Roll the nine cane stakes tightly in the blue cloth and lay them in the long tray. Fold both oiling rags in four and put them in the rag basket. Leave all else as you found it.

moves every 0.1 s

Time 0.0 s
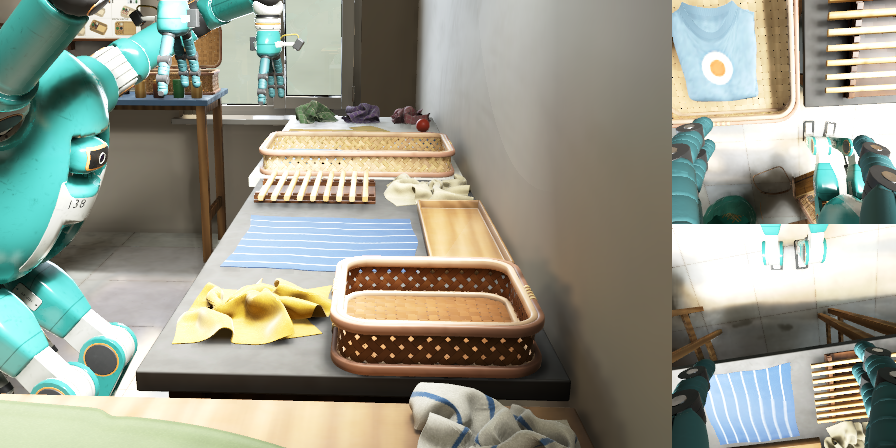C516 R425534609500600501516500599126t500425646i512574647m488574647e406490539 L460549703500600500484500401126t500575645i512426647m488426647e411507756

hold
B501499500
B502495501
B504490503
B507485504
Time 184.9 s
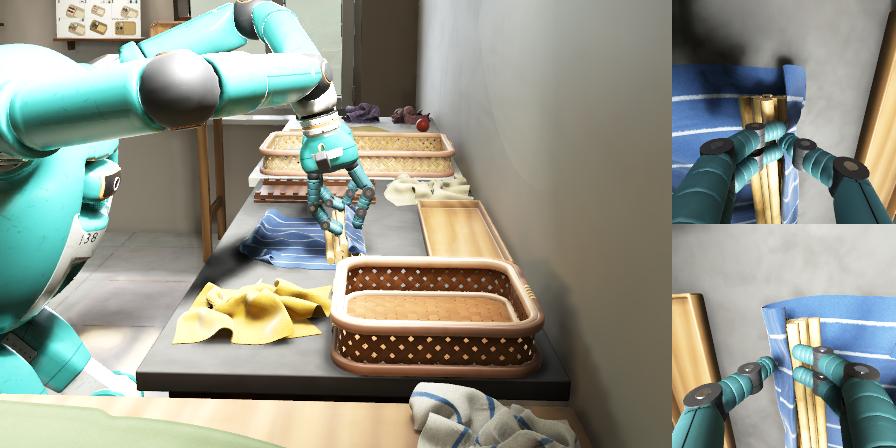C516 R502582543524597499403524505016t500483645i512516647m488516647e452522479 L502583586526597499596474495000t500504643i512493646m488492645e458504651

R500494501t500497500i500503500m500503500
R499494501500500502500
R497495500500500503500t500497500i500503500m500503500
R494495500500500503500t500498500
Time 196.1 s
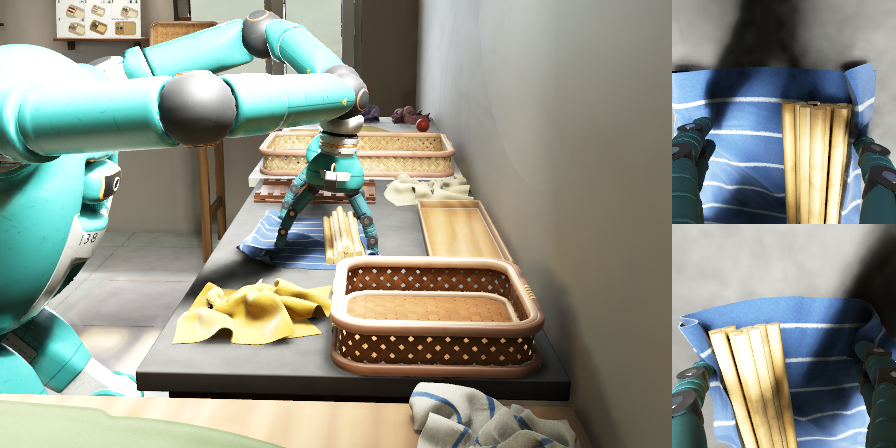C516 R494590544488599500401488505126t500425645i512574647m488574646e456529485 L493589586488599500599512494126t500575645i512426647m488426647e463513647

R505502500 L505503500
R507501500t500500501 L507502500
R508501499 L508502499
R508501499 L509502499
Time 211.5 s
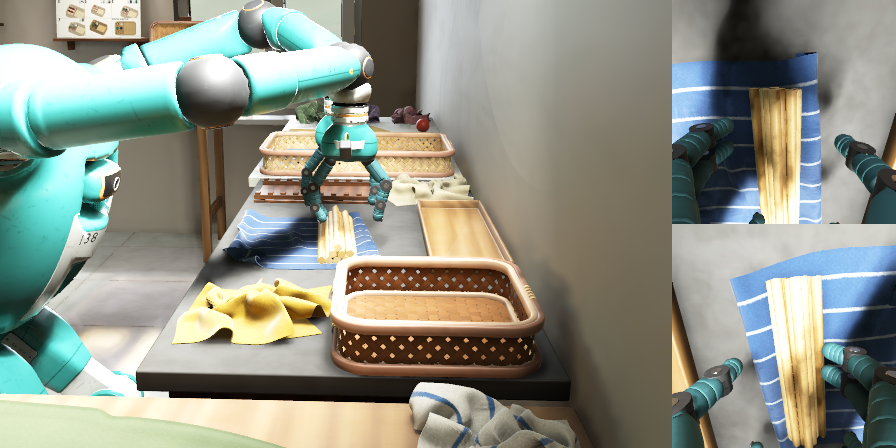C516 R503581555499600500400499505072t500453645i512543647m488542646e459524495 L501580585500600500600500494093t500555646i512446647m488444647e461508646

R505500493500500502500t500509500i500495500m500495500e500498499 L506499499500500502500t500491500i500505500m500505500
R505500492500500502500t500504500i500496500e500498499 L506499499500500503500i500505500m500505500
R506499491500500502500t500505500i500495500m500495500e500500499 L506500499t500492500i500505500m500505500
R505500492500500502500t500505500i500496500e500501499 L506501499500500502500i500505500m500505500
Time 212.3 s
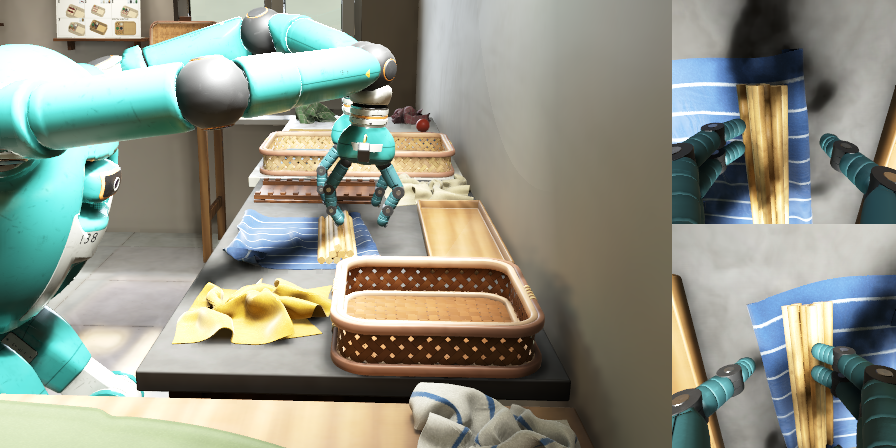C516 R508580547493600501400493505051t500465645i512533647m488533647e459525495 L506580584492600500600508494068t500542646i512457647m488456647e464511640

R505501494500500502500t500505500i500495500m500496500 L506501499500500502500i500505500m500505500
R505502495500500502500t500502500i500498500m500498500 L506502499500500502500t500496500i500505500m500505500
R504503496500500502500t500506499i500494499m500495499 L506503499500500502500t500495500i500505500m500505500
R504503497500500502500t500502500i500498500m500499500 L506503499500500502500i500505500m500505500
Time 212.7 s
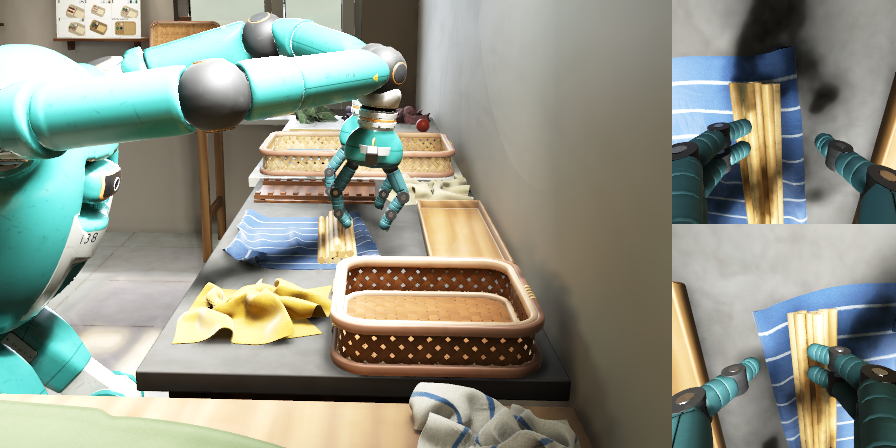C516 R510581545489599501401489505041t500470645i512528646m488529646e459526496 L509581583489599500599511494058t500537646i512463647m488461647e465514637

R504504497500500502500t500506499i500495499m500495499 L505503499t500495500i500505500m500505500
R504504497500500502500t500502500i500498500m500498500 L505504499501500501500t500495500i500505500m500505500
R504504497t500503500i500498500 L506504500501500502500t500494500i500505500m500505500
R505504497500500501500t500507498i500494499m500495499 L506504499500500502500t500494500i500505500m500505500
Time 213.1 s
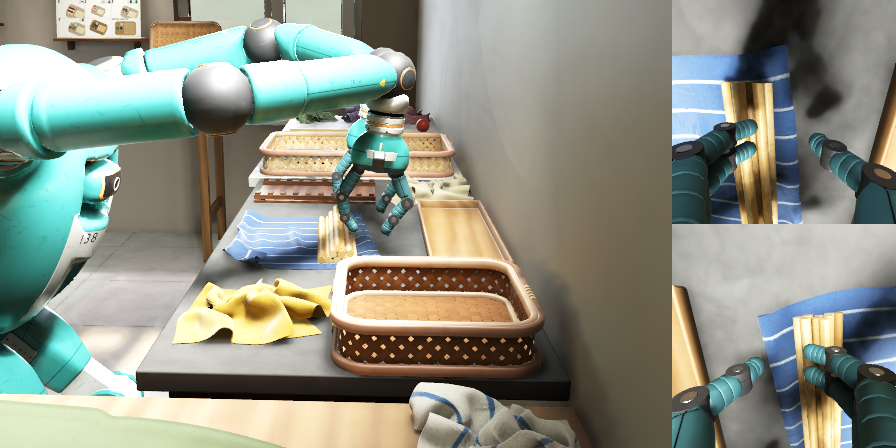C516 R511583544487599501401487505036t500473645i512526646m488527646e460527498 L511582583487599501599513494048t500532646i512467647m488466647e466516634

R505504497500500502500t500499500i500500501m500501500 L505504499500500502500t500494500i500505500m500505500
R504503497500500502500t500504499i500496499m500496499 L505504499500500502500i500505500m500505500
R504503497500500502500t500500502i500498501m500499501 L505503499t500494500i500505500m500505500
R504503497t500502501m500497501 L505503499500500501500i500505500m500505500
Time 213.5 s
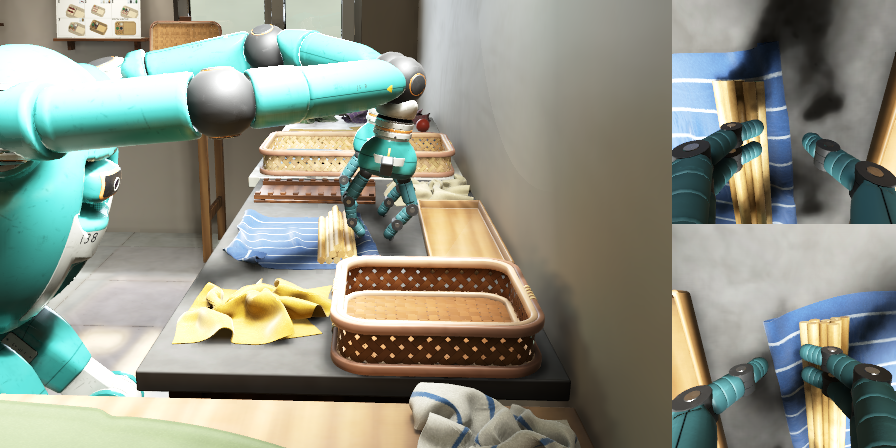C516 R514584542484599501401484505029t500477645i512522646m488524646e460529501 L514584582484599501599516494035t500525646i512474647m488472647e466519630

R503503498500500501500t500501501m500497501 L504503499500500502500i500505500m500505500
R503502499500500501500t500504499i500496499m500497500 L503502499i500505500m500505500
Rt500501500i500499500 L502501500t500497499i500501500m500501500
Lt500494498i500503499m500504499
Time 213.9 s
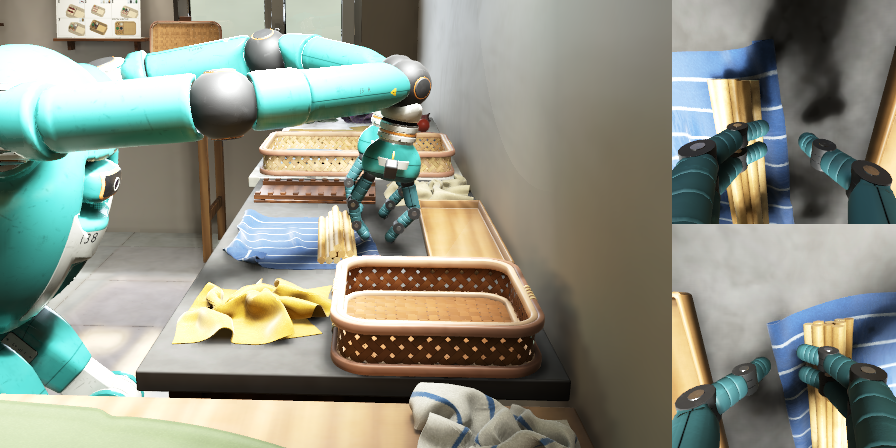C516 R515585542483598501402483505025t500479645i512520646m488521646e461529503 L515585582483598501598517494027t500522646i512478647m488477647e467521627

R500500499 Lt500500499i500501500m500502500
Lt500502500
Lt500503501
R501501500 L500501500
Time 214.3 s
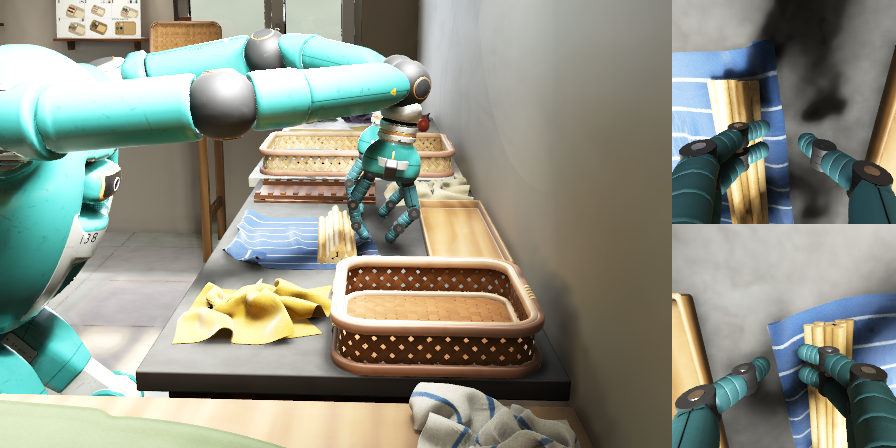C516 R515585542483599501402483505025t500478645i512521647m488521646e461529502 L515585582483598501598517494026t500522645i512479647m488478647e467521627

R501503500 L500503500
R502505500 L500506500
R503508500 L501509500
R503510500 L501510500
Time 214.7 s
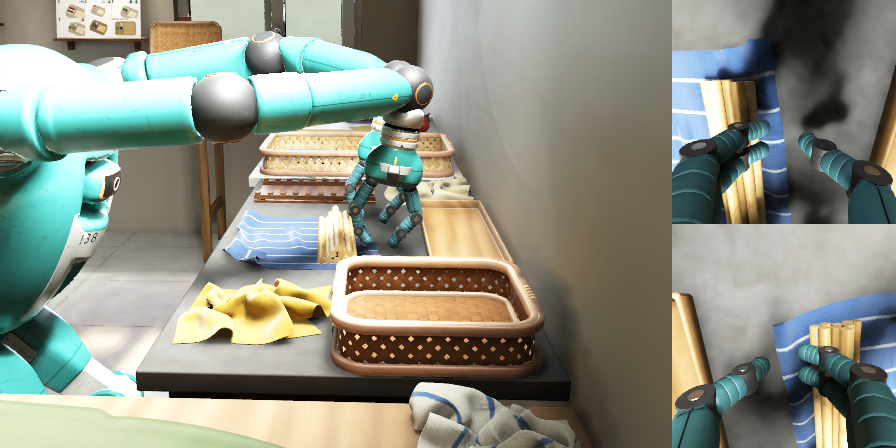C516 R516588542483599501402483505025t500478645i512521647m488521646e461531503 L515588582483598501598517494026t500522646i512479647m488479647e467522627

R503509500 L500509500
R502507500 L500507500t500499500i500501500m500501500
R501506501 L500505500
R500504500t500501500i500498499 L499503500t500498499i500502499m500502499
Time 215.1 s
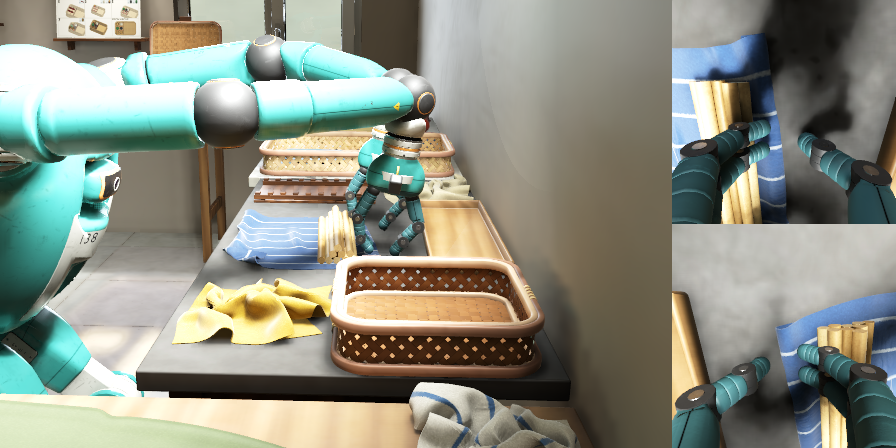C516 R516591542483598501402483505025t500478645i512521647m488521646e461533504 L515590582483598501598517494025t500521645i512480647m488479647e467524627

R499502500t500506498i500494498m500495499 L498502500t500493498i500505499m500505499
R498501500t500500501i500499500m500500501 L498501500t500499500i500501500m500501500
R498500500t500504499i500496499m500496499 L498500500t500495499i500504499m500504499
R498500500t500501501i500499501m500498501 L498500500t500492497i500507498m500507498
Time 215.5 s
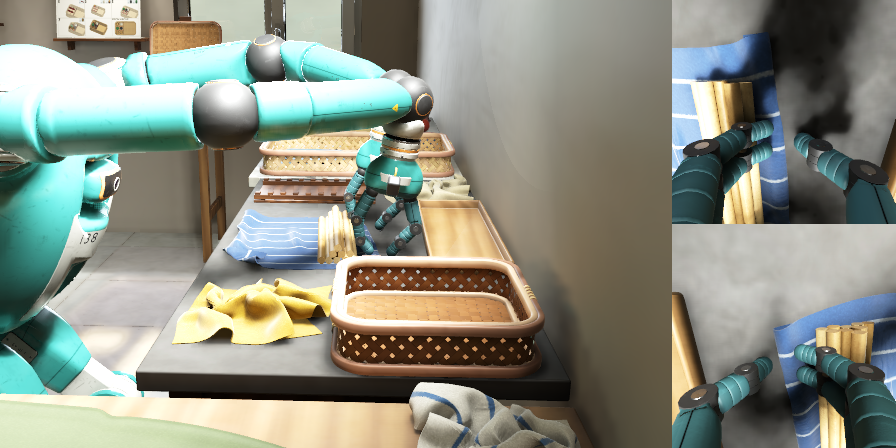C516 R516591542483599501402483505019t500481645i512517646m488518646e461533503 L514591582483598501598517494017t500517644i512483646m488483646e467524628

R498500500t500502500i500499500m500498500 L498500500t500501500i500499500m500499500
R498500500t500506498i500496499m500495499 L498500500t500498500i500502500m500502500
R498500500t500502500i500499500m500498500 L498500500t500502503i500499502m500500502
R497501500t500503499i500497499m500497499 L498500500t500499502i500502501m500502501
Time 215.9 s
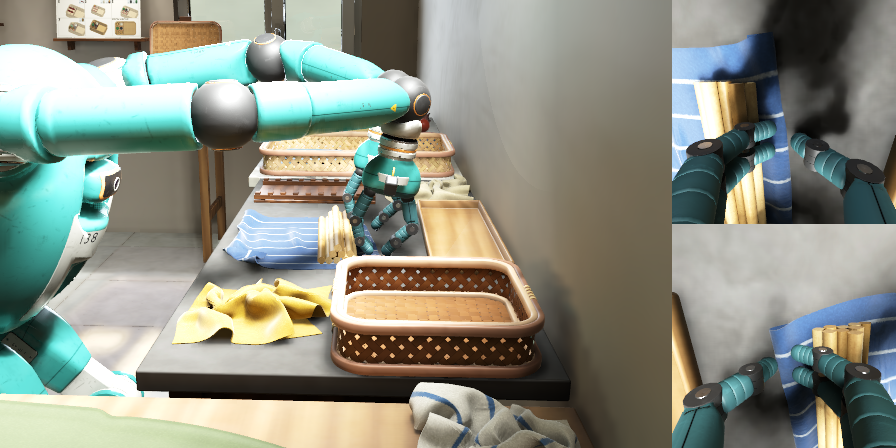C516 R515591542483599501402483505012t500485644i512515646m488515646e461533502 L513591582483598501598517494013t500515645i512485646m488485646e467523629

Rt500500502i500499501m500498501 L498500500t500498501i500503501m500503501
R498500500t500502501i500497501m500496501 L498500500t500496500i500504500m500505500
R498500500t500502501i500497501 L498501500t500496500i500505500m500505500
R498500500t500504500i500496500m500495500 L498500500t500495500i500505500m500505500
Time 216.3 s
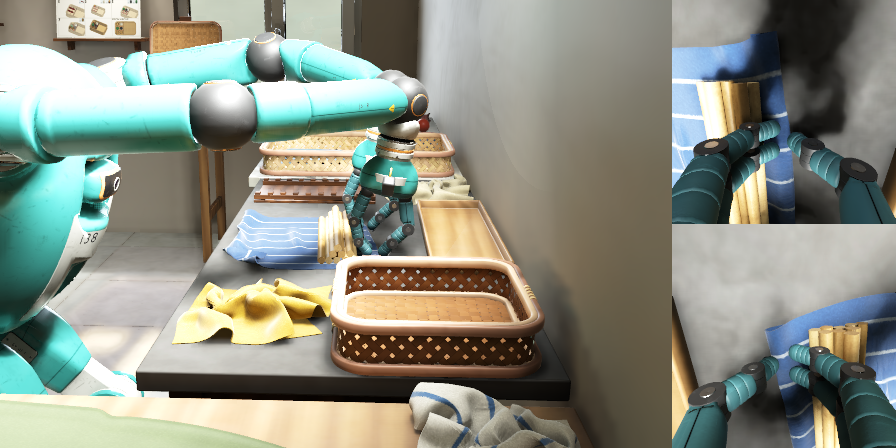C516 R514592542483599501402483505009t500487645i512513647m488512647e461533501 L512591582483599501598517494006t500512645i512488647m488489647e467523630

R498500500t500505500i500495500m500494500 L498500500t500496500i500505500m500505500
Rt500505500i500495500m500494500 Lt500495500i500505500m500505500
Rt500505500i500495500m500495500 Lt500495500i500505500m500505500
Rt500505500i500495500m500494499 Lt500495500i500505500m500505500
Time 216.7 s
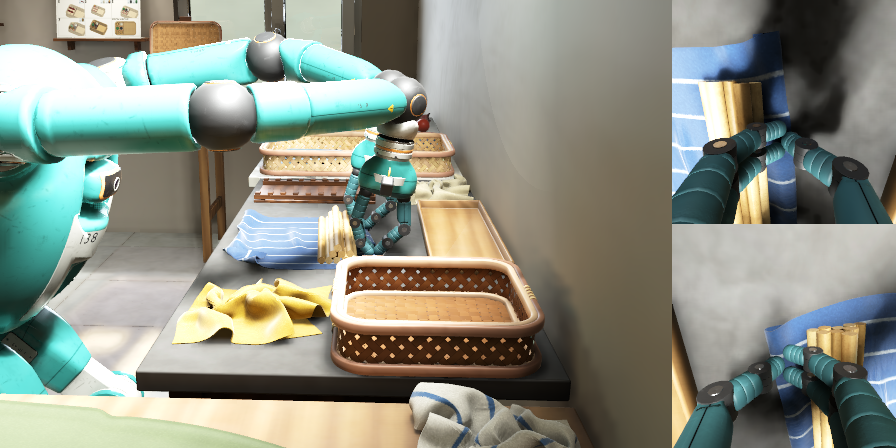C516 R513592542483599501402483505000t500493645i512507647m488506647e461533500 L512591582483598501598517494000t500506645i512494647m488495647e467523631

Rt500505500i500495500m500494499 Lt500495500i500505500m500505500
Rt500505500i500495500 Lt500497499i500503499m500503499
Rt500503499i500497499m500497499 Lt500490495i500508496m500508496
Rt500510495i500492496m500491496 Lt500484491i500514493m500513493
Rt500517491i500487493m500486493 Lt500482490i500515493m500515493
Rt500518490i500486493m500485493
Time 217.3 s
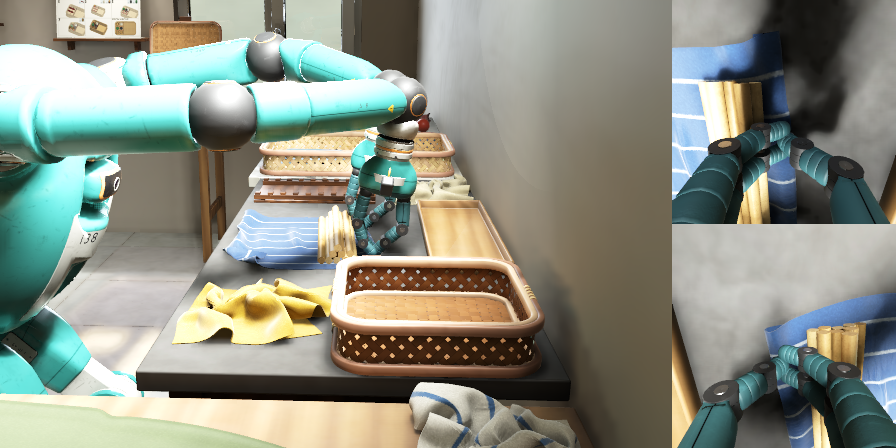C516 R513592542483599501402483505000t500497645i512502646m488502647e461533500 L512591582483598501598517494000t500502645i512498646m488498646e467523631

Rm500486493
R499500500 L499499500
R498498500500500499500 L499498500500500499500e498493501
R498496500500500498500e498493494 L498496500500500498500e497491504
R497493500500500497500 L497494500500500497500
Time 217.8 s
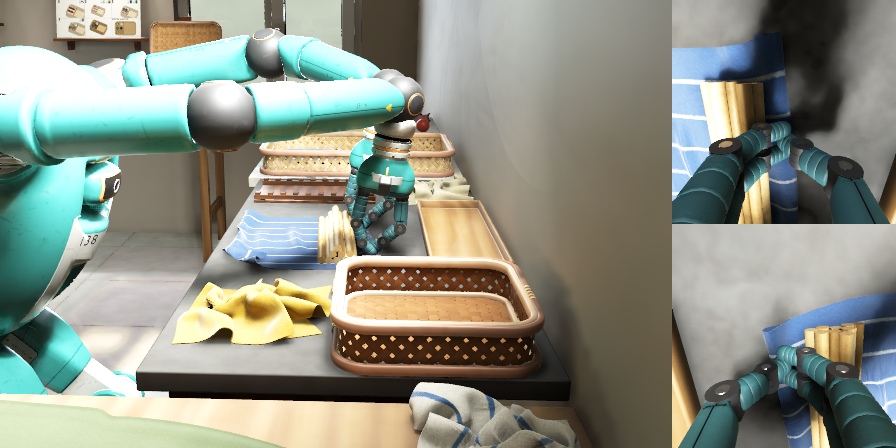C516 R513591542484599501401484505000t500498645i512501646m488501646e460532499 L511590582484599501599516494000t500502645i512498646m488499646e467521631

R496491501500500496500 L497491500500500496500
R495493500500500496500 L496493501500500496500
R496491500500500496500 L496492500499500496500
R496492500500500497500 L497491500499500496500t500503501i500498500m500497500
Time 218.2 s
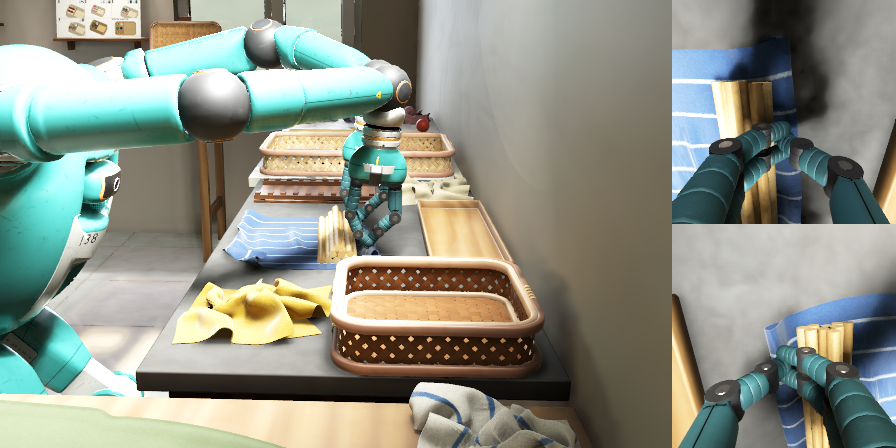C516 R511587542490600501401490505000t500498645i512501646m488501646e459529494 L510587582490600500599510494000t500502645i512498646m488499646e465516635

R496492500500500497500 L497492500500500496500i500497500
R496492500500500496500 L497493500500500497500t500503500m500497500
R497493500500500497500 L497493500500500497500t500501500m500499500
R498495500500500498500 L498495500t500499499i500501500m500501500
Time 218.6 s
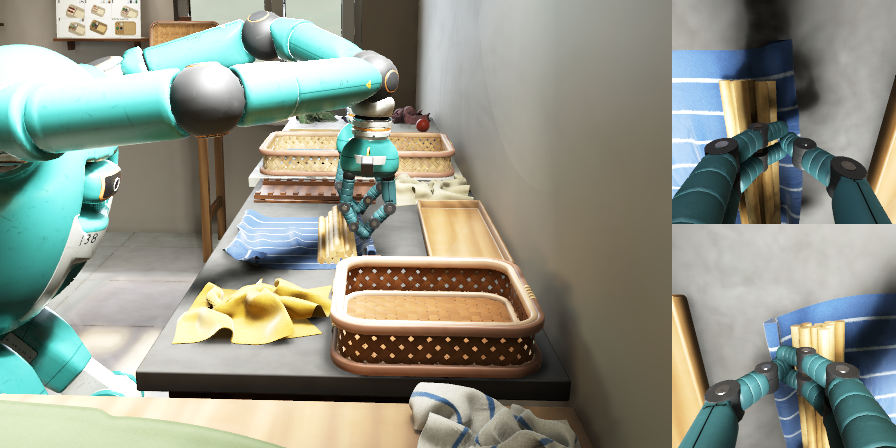C516 R509584542495600501400495505000t500498645i512501646m488501646e458526491 L509583582496600500600504494000t500505645i512495646m488496646e464512638

L499498501500500499500t500498499i500502499m500502499
hold
hold
Rt500497501i500503501m500503500
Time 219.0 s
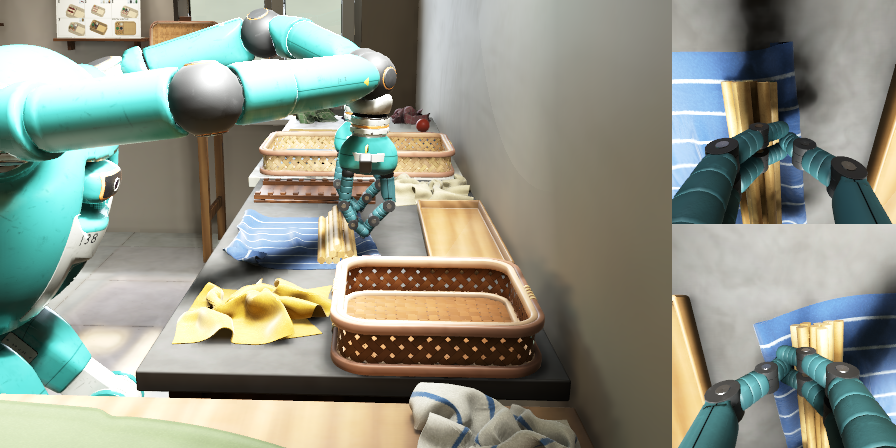C516 R509583542496600501400496505000t500498645i512501646m488502647e457526490 L508583583497600500600503494000t500504645i512496646m488496646e464512639

Lt500498499
Rm500502500
Rt500501499i500499499m500499499
Rt500501500i500499500 Li500502499
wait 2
Rt500499500i500501500
Rm500499500
hold
Ri500500499
Rt500500499 L501500500500500501500
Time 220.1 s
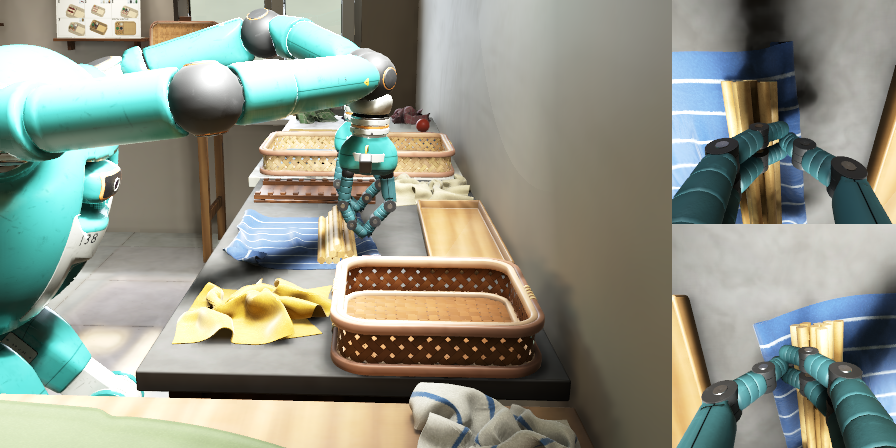C516 R509583542496600501400496505000t500496645i512504647m488504647e457526490 L508583583497600500600503494000t500504645i512496646m488496646e464512639

R501501501500500502500 L501501499500500502500
R504503501500500504500t500501499i500499500m500499499 L502503498500500504500
R506504501500500506500t500502499m500498499 L504504498501500506500
R507505501500500508500 L505506498501500508500
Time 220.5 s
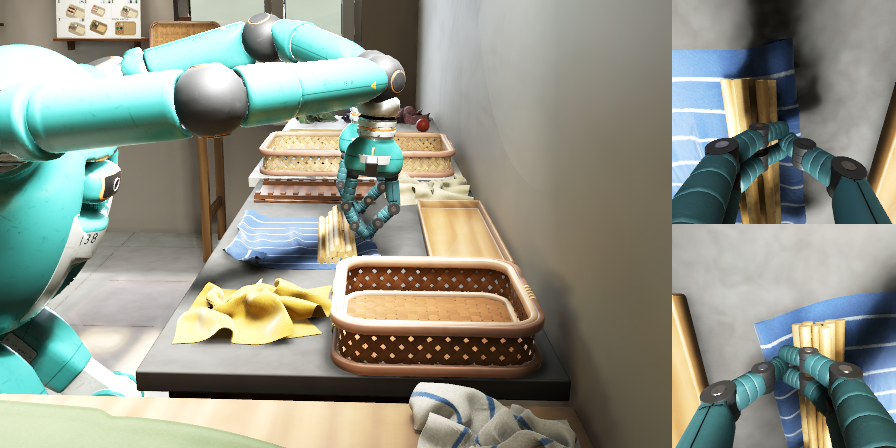C516 R511584542491600501401491505000t500496644i512503646m488503646e459527494 L509584582491600501599510494000t500504645i512496646m488496646e465514635

R508506501500500509500 L505506497500500509500
R508507501500500509500 L505506497500500509500
R506507501500500508500 L504506498501500508500
R504507501501500506500 L503507498500500506500
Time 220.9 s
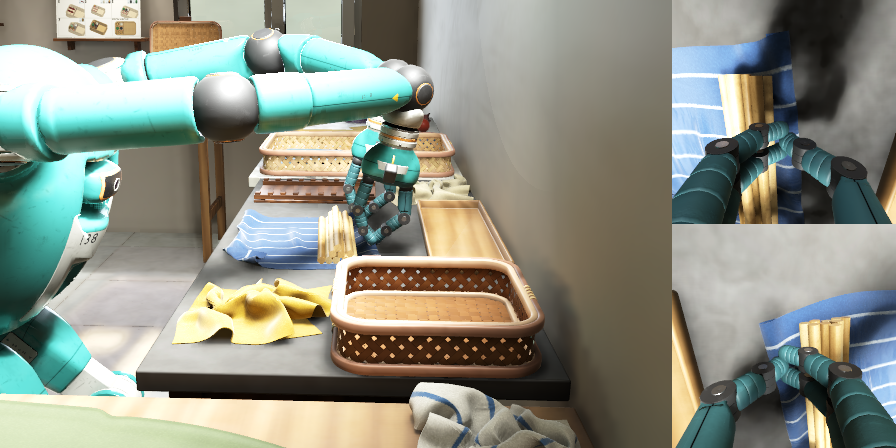C516 R513587543477597501403477505000t500496644i512503646m488503646e461531506 L511586581477597502597523494000t500504645i512496646m488496646e467522626

R503507501 L502508498500500503500
R501507500500500501500 L500508499500500501500
R500508500 L500508500
R500508500 L500507500500500500500
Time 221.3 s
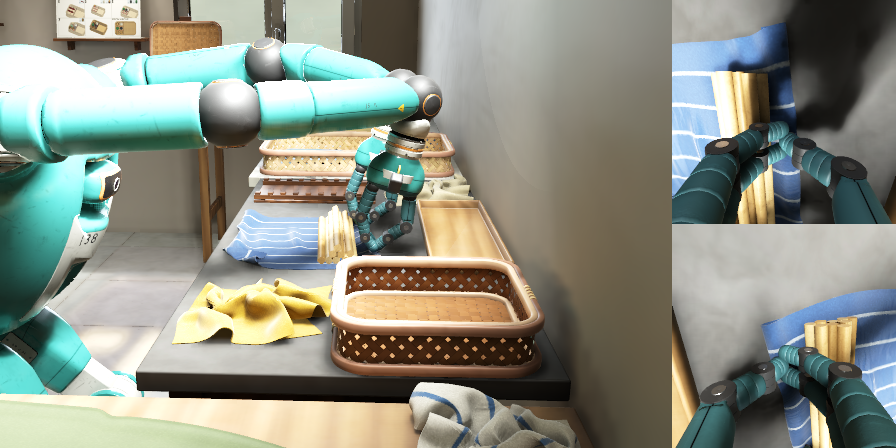C516 R514591543474597502404474505000t500496644i512503646m488503646e462534509 L511590580474597501596526494000t500504645i512496646m488496646e467525624

R500507500 L500507500
R500505500t500508497i500494498m500492498 L500506500t500495499i500504499m500504499
Rt500514493i500489495m500487495 Lt500491497i500508498m500508498
R499501500500500499500t500513494i500490495m500488495 L498503500500500499500i500507498
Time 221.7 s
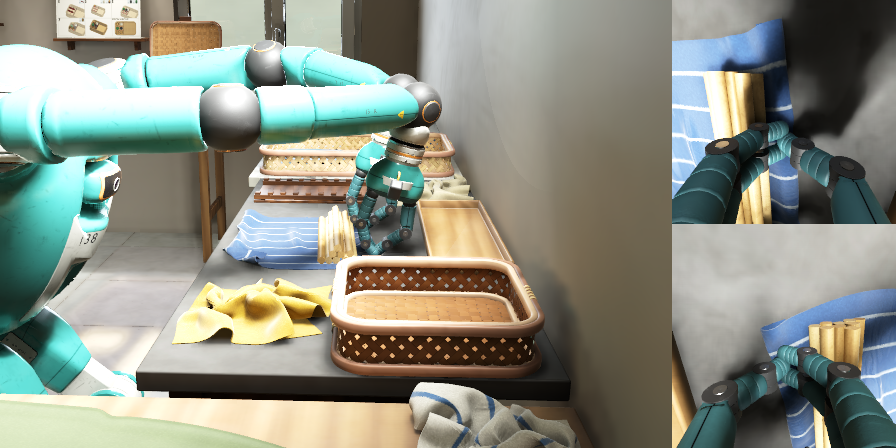C516 R514593543474597502404474505000t500497644i512502646m488502647e462535509 L511591580475597501597526494000t500502644i512496646m488497646e467526624

R498501500500500498500t500505497i500497498m500496497 L497503500500500498500t500499499i500502499m500502499
R498501500500500497500t500494501i500506501m500506500 L496503500500500498500t500507501i500495500m500494500
R497501500499500497500t500490501i500510501m500510500 L496503501500500497500t500510501i500492500m500491500
R496500500499500497500t500490502m500510501 L496502501500500497500
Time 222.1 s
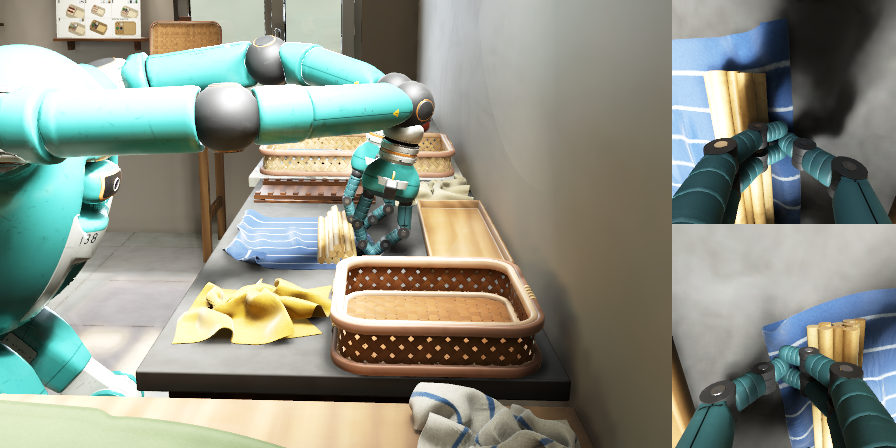C516 R513593543478598501403478505000t500495644i512505646m488505646e461534504 L510591580478598501597522494000t500505644i512494646m488495646e467524627

R497500500500500497500t500488502i500508501m500509501e498493489 L496502501500500497500t500513502i500490500m500490500
R497501500500500497500t500488502i500506500m500506500e497494489 L496502501500500497500t500514502i500493500m500490500
R497501500500500497500t500488502 L497502501500500497500t500514502i500496500m500490500
R497502500500500497500t500488502i500504500m500504500 L498503500500500497500t500514502i500497500m500491500
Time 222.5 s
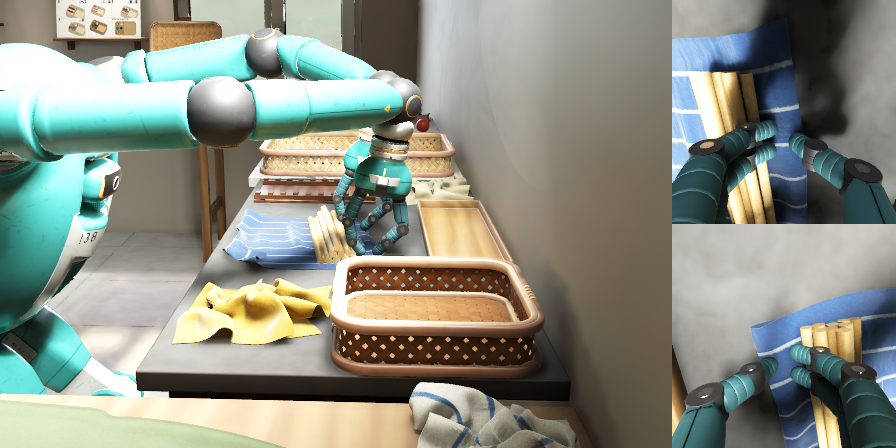C516 R511592543483599501402483505012t500485645i512513646m488514646e460532499 L509591580483599501598517494012t500514644i512485646m488484646e467521631

R498502499500500498500t500490501 L498503500500500497500t500512502
R499503499500500498500t500490501i500505500m500504500 L498503501t500513503i500497501m500494501
R499503500t500492501 L498503501500500499500t500512503i500497500m500497501
R499503500500501499500t500491501i500506500m500503500 L499503501501500499500t500512503i500496500m500496501
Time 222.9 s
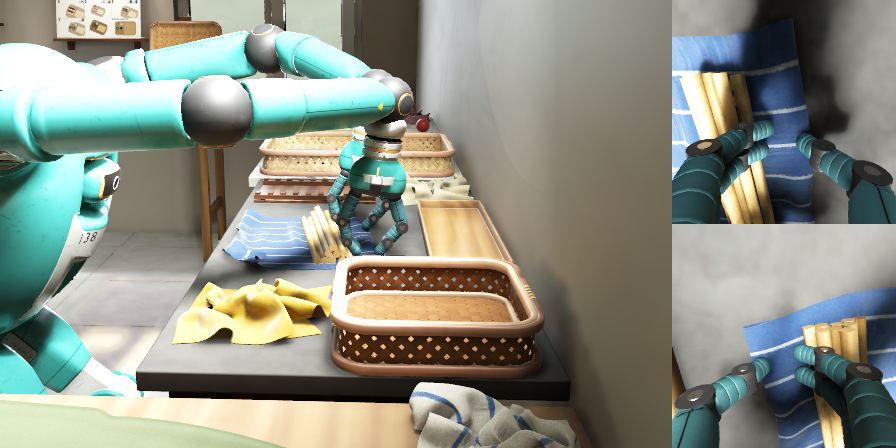C516 R510592543487599501401487505022t500478645i512517646m488518646e460531496 L507591580486599500599514494023t500521644i512483647m488478646e466519634

R499503500500500499500 L499504501501500498500m500498501
R498503499500500499500t500491501i500506500m500503500 L499504501t500512502i500496500m500497500
R499503499500500499500t500493502i500503500 L499504501500500499500
R499503499500500499500t500492502i500504501m500504500 L499504501t500512502i500497500m500496500
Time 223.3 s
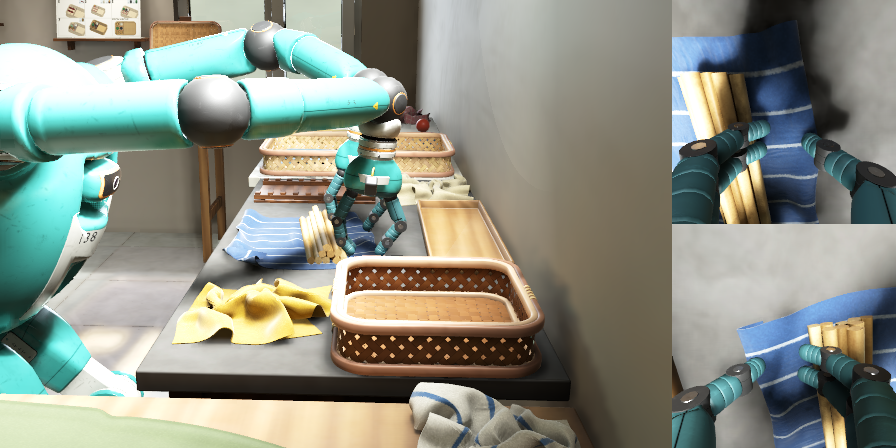C516 R509592543489599501401489505031t500474645i512522646m488521646e459531494 L507591580489599501599511494031t500526645i512479646m488476646e466517635

R499503500500500499500t500494502i500502501 L499504501500499499500
R499503500t500493501i500504500m500504500 L499505501t500510501i500497500m500495500
R499503499500500500500i500504500 L499505501500500500500t500509501
R499503499500500500500t500492501i500505500m500504500 L499505501t500510501i500496500m500495500
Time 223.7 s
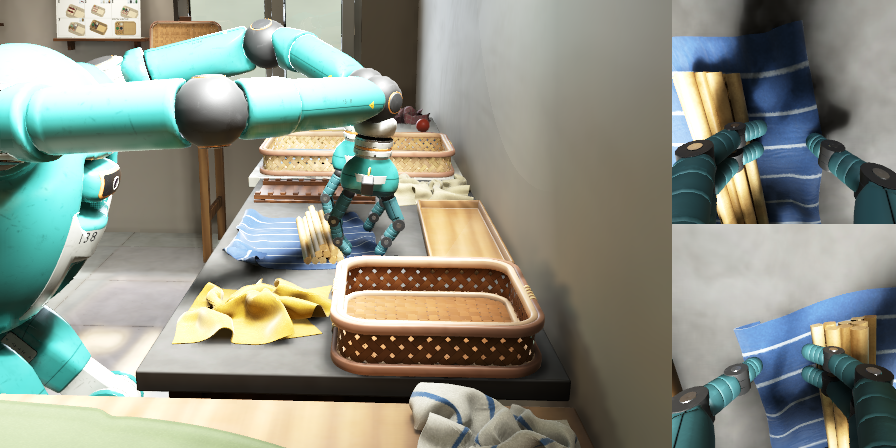C516 R508592543491600501401491505037t500471646i512525646m488525647e459531493 L506591580491600500599509494038t500530645i512476647m488473646e466517636

R499503500t500494501i500503500 L499504501500500500500t500509501
R499503500499500500500t500493501i500503500m500503500 L499504501t500509501i500496500m500495500
R499503500500500499500m500502500 L498504502501500500500
R499503499t500493500i500503500m500503500 Lt500508501i500497500m500496501
